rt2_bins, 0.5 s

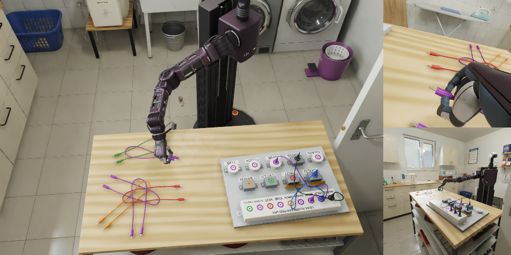R 262 -695 49, 37 24 -90, 53 -85 -1, 1, tips 15 29 90, 16 48 91, 6 37 57, -8 34 51, -18 33 46. Base. Camera 989 -1192 1427, -46 40 -79, 68 73 -3

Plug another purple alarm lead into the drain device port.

0 122 124 190 132 126 117 255 129 133 125 129 123 125 128 129 125 128 129 126 128 129 127 128 128 128
